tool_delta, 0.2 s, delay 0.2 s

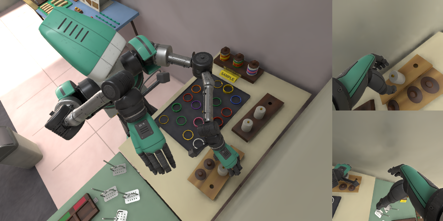R -114 513 181, 0 100 0, 44 0 -90, 96, tips 15 -12 123, 21 106 124, 4 106 125, -13 107 122, -28 104 102. L 82 858 204, 0 100 0, -64 0 77, 69, tips 15 -5 124, 21 -89 126, 4 -89 125, -12 -89 122, -27 -88 110. Base. Camera 985, -17 85 50, 98 20 0

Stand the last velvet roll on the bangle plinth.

R499500500 L500500516500500500490t500494500i500504500m500505500r500504500l499502500 B500500500
